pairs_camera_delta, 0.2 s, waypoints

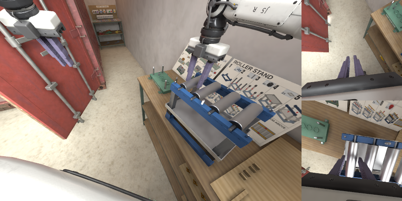R 199 -87 463, 0 70 71, 53 60 -60, 53. L -347 -157 415, -7 47 88, 100 2 8, 16. Base. Head 15 45. Camera 530, 0 -70 -71

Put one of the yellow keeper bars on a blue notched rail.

R: position x=+0 y=-19 z=-21 rotation rx=+0.0 ry=+0.0 rz=-0.1 | L: position x=+0 y=+0 z=+0 | base forward=+0 left=+0 turn_left=+0.0
